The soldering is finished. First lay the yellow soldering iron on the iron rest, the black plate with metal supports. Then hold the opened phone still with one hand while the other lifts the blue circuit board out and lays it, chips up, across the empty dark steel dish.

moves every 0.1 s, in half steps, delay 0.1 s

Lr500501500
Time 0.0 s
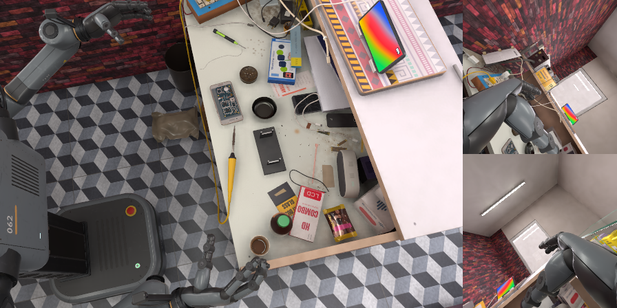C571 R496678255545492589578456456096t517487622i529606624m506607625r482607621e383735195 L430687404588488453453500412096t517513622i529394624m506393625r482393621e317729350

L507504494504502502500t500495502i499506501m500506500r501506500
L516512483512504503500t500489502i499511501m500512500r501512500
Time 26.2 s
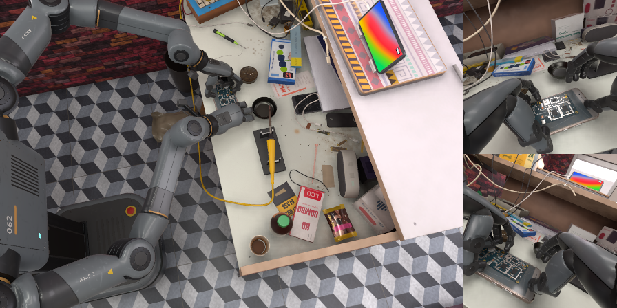C571 R499748365521591537590468528044t517516623i526577625m506577625r485577621e436713255 L490753389509592463407495464034t517489612i527420612m506456575r487460567e380679407

R502506501
L497516501501500503500
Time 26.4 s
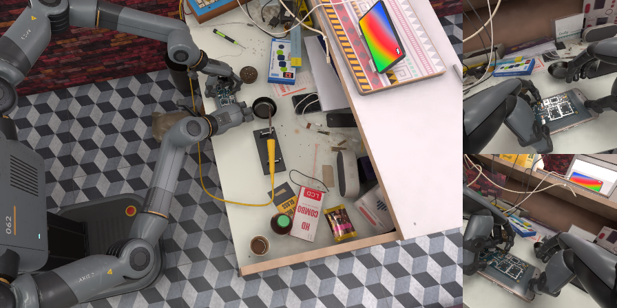C571 R499748365521591537590467528044t517516623i526577625m506577625r485577621e435713255 L490753389510592463407495463034t517489611i527419612m506456575r487460567e380679407

Li500499501
hold
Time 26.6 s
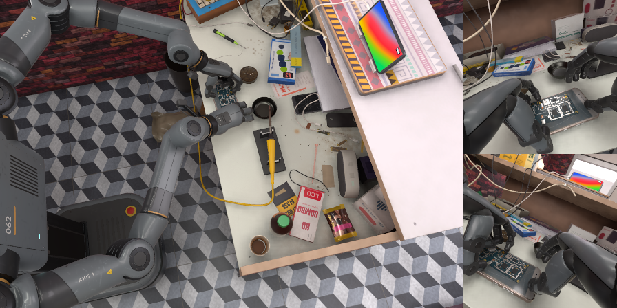C571 R499748365521591537590467528044t517516623i526577625m506577625r485577621e435713255 L490753389509592463407495464034t517489611i527419612m506456575r487460567e380679407

Lt500497497i500503497
Lt500495496i500505497
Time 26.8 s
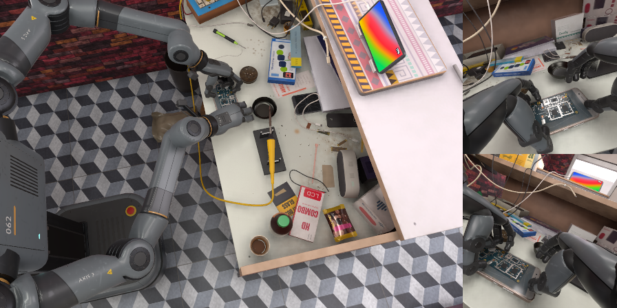C571 R499748365521591537590468528044t517516623i526577625m506577625r485577621e435713255 L490753389509592463407495464034t517489611i527419612m506456575r487460567e380679407

L500518500
Lt499495498i499505499
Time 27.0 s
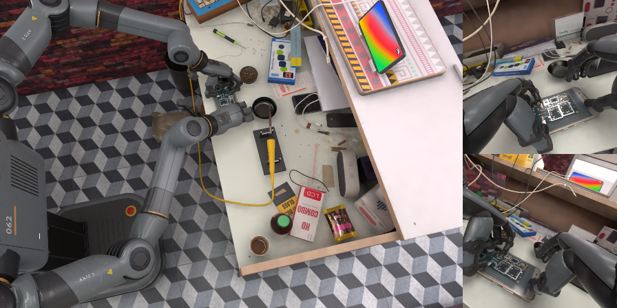C571 R499748365521591537590468528044t517516623i526577625m506577625r485577621e435713255 L490753390509593463407495464030t518485608i527422609m506456575r487460567e380679407

Rt499498501 Li500502500
Lt500496499i500504499m500500499r500500499
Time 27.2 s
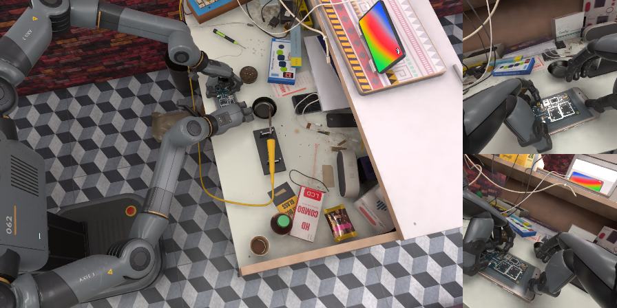C571 R499748365521591537590468528044t517516623i526577625m506577625r485577621e435713255 L490754390509592463407495463028t518484608i527423609m506456575r487460567e380679407

Lt500492499i499508498m500500497r500500497
L497510501t501489498i499512497
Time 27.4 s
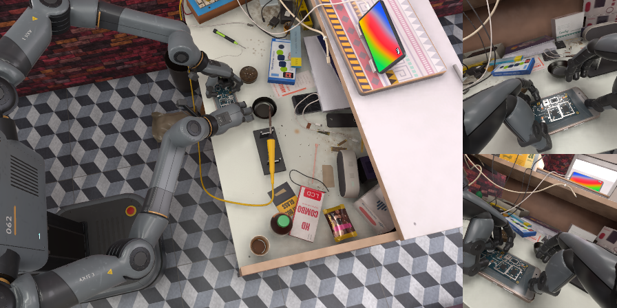C571 R499748365521591537590468528044t517517624i526577625m506577625r485577621e435713255 L490754389509593463407495463028t517484607i527422608m506456575r487460567e380679407

Lm500500497r500500497
Rt499497500 Lm500500497r500500497
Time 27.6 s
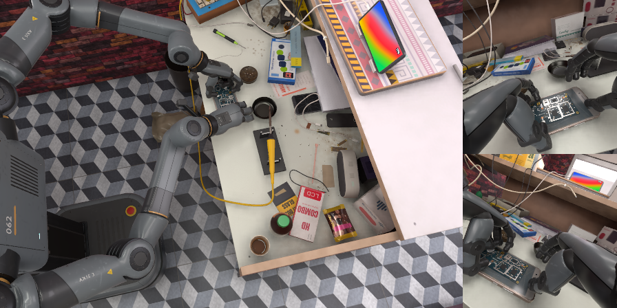C571 R499748365521591537590468528044t517517624i526577625m506577625r485577621e436713255 L490754389509593463407495463028t517484608i527422608m506456572r487460564e380679407

Lm500500497r500500497
Lm500500497r500500497
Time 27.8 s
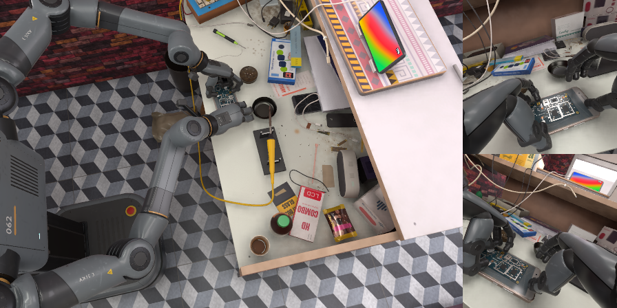C571 R499748365521591537590468528044t517517624i526577625m506577625r485577621e436713255 L490754389509593463407495463028t517483608i527422609m506456571r487460563e380679407

hold
Rt499497499 Lm500500497r500500497
